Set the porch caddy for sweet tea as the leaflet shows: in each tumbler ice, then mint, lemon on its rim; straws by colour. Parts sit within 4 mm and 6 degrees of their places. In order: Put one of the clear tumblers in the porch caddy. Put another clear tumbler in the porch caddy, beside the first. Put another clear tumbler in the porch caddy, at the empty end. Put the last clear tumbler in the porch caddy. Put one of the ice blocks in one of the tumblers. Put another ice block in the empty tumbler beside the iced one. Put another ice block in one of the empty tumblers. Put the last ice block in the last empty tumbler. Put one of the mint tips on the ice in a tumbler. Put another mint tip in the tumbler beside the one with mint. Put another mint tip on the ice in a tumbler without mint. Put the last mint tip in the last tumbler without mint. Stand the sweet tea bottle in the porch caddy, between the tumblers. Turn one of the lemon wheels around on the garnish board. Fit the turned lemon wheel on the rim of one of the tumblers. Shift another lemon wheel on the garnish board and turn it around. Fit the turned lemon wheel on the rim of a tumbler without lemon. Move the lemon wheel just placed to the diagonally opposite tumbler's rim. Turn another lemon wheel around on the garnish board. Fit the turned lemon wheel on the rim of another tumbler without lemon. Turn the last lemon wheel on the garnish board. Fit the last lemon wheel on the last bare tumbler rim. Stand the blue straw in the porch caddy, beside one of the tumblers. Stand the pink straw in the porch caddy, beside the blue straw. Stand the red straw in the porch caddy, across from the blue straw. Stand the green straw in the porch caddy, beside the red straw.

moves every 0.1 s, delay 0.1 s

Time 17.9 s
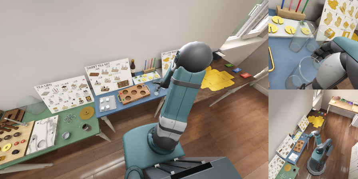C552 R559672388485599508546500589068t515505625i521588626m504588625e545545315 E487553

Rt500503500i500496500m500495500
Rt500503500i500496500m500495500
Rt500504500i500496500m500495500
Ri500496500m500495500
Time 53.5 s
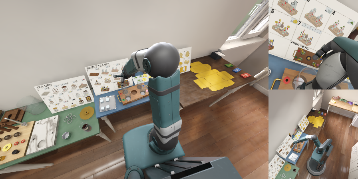C552 R471654386480597486487511598044t515507625i515588626m506543575e518541307 E487553

R459533477505479495500t500500499i500501500
R457537476506478496500t500504499i500495499m500500498
R456539474507478496500t500502500m500501500
R456540473507478496500i500496500
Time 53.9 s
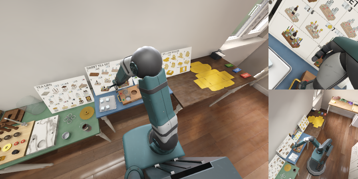C552 R455668377491599489458506591034t515514624i515582625m506543574e508546311 E487553

R458538475507479496500t500502500i500497500m500500501
R462534477506481497500t500508499i500492499m500500498
R469528481505485498500t500503500i500497500m500499500
R477520486504490499500t500499500i500501500
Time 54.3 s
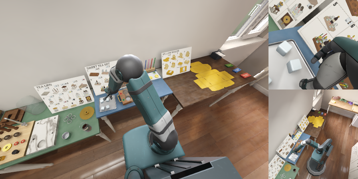C552 R439684368499600497434502575025t515519624i515575625m506544573e495555315 E487553

R485512491502494500500m500500501
R493505495501497500500
hold
hold
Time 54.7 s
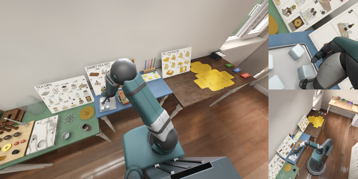C552 R434688365500600500428500569029t515517624i515577625m506543574e489560316 E487553

hold
R501490500499502502500
R501482501499505504500
R503483502497510507500
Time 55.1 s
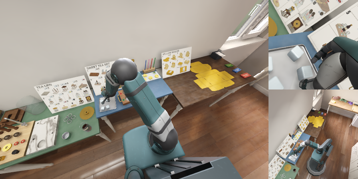C552 R434686365499600500430499571029t515516624i515577625m506544574e490559315 E487553

R504490503495515511500
R505497504493521515500
R507504504492524519500
R508509504492525521500
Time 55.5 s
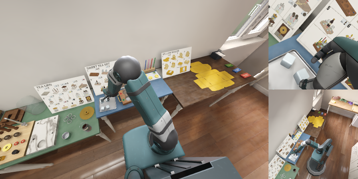C552 R435682366480598494450495586029t515516624i515578625m506544574e493556314 E487553

R508512504491525522500
R507513503491522520500
R506512503493518518500
R505509503495514514500
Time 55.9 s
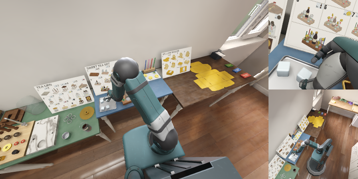C552 R436686367449586495484496599029t515516624i515578625m506544574e491560319 E487553

R504506502496510510500
R502503501498505505500
R501501500
hold
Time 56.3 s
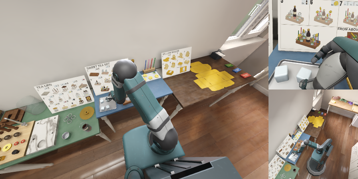C552 R437688368438579497496500600029t515516624i515578625m506544574e490564322 E487553

R500500500500500500500
hold
R497505500
R495509499500499500500
R494511499
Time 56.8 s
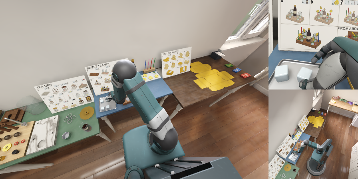C552 R436690368438579497495500600029t515516624i515578625m506544574e489565323 E487553

R494510500500499500500t500506500i500496500
R496507500
Ri500496500
Rt500504500i500496500
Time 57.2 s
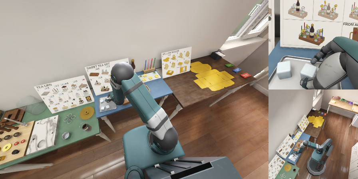C552 R434693368438579496494500600023t515521624i515574625m506544574e487569324 E487553

Rt500504500i500496500
Ri500496500
Rt500504500i500496500
Rt500504500
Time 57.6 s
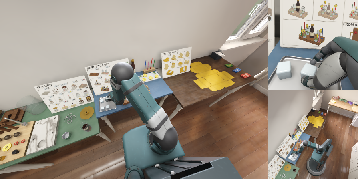C552 R434693368438579496494500600017t515525624i516570625m506544574e487569324 E487553

Rt500504500i500496500
Rt500501500i500498500
R500498500t500502499i500497499m500500498
R500491500t500504499i500495499m500500497
R501481500t500505499m500500497
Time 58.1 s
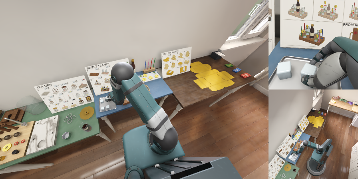C552 R434693368438579496494500600015t515526624i516569625m506544573e487569324 E487553

R503469501m500500497
R506460502500501500500m500500497
R516452507500503500500
R526449513500506500500
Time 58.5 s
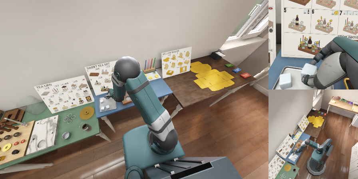C552 R436679369438579497496500600014t515527624i515568625m506544569e493559318 E487553

R535450517500508500500
R541455519500509500500
R547464522500511500500
R551475525500512500500
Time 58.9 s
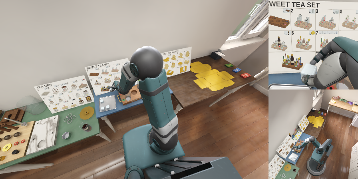C552 R451658376438578505508500600014t515527624i515568625m506544569e508545308 E487553

R552490526500513499500
R548503524500512499500
R539511519500509500500
R528513514500507500500
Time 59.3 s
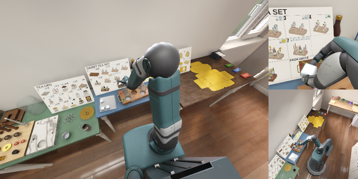C552 R471655386440579515525500597014t515527624i515568625m506544569e518541306 E487553

R516514508
R507514504
R504515502
R502514501
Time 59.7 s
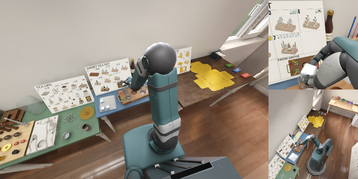C552 R477661389441579518529500596014t515527624i515568625m506544569e518544312 E487553

R501510500500500500500
hold
hold
hold
Rt500502500i500498500
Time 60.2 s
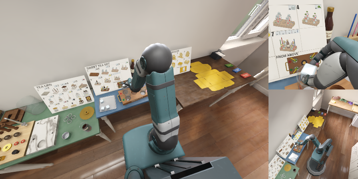C552 R477664389441579518529500596014t515527624i515568625m506544569e517546315 E487553

Rt501500500i500499500
Rt500498500i500502500
Rt500496500i500504500
Rt500493500i500506500m500500501
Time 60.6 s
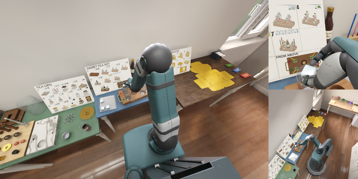C552 R477664389441579518529500596016t515525625i515570625m506544569e517546315 E487553

Rt500495500i500503500m500500502
Rm500500504
Rm500500504
R500494500t500499500m500500502
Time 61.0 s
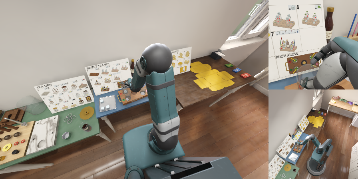C552 R477664389441579518529500596023t515520625i515574626m506543571e517546315 E487553

R500484500m500500502
R499477498500499499500t500496500i500504500
R496478495500497498500
R489487489500492494500i500503500
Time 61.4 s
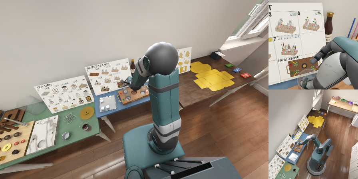C552 R477657388442579518528499596026t515518625i515576626m506543574e519543310 E487553

R481500481501486490500
R472513473502480486500
R465524466502475484500
R461531461503471482500
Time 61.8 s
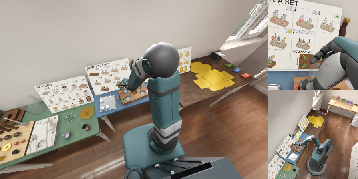C552 R468660379453588507505495600029t515516625i515577626m506543574e517541306 E487553

R459534459504469482500
R458534458504468482500
R458534457505467483500
R460533458505468485500
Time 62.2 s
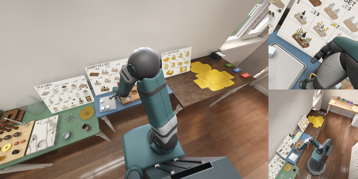C552 R451676360481598496454494588029t515516625i515577626m506543574e503547309 E487553

R463531461505470487500
R470525467504476489500
R478518475503482493500
R486511484502489496500
